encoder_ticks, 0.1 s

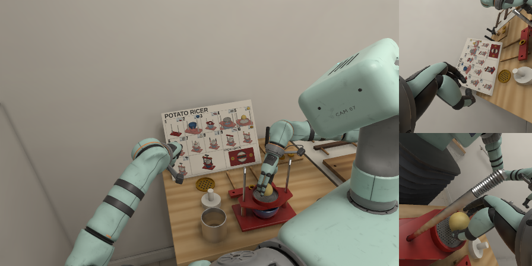R joints 52 65 -48 113 -86 77 95, 376 -137 131, -3 17 -98, -33 93 17, 47, tips 12 9 104, 17 76 107, 4 62 106. L joints 56 58 -30 119 82 -69 23, 520 122 271, 42 -11 -90, -50 80 -33, 8, tips 15 -25 90, 15 -54 92, 5 -37 62. Torso joints 260. Base. Camera -83 376 745, 75 -44 -50, -54 -84 -7
2638,2784,1496,3338,1071,2921,3125,47,12,9,104,17,76,107,4,62,106,2686,2713,1703,3404,2976,1263,2310,8,15,-25,90,15,-54,92,5,-37,62,260,0,0,2048

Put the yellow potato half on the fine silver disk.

2635,2786,1490,3345,1057,2912,3131,33,11,18,103,17,76,107,4,52,103,2686,2713,1703,3404,2976,1263,2310,7,14,-25,90,15,-54,91,5,-37,62,260,0,0,2048
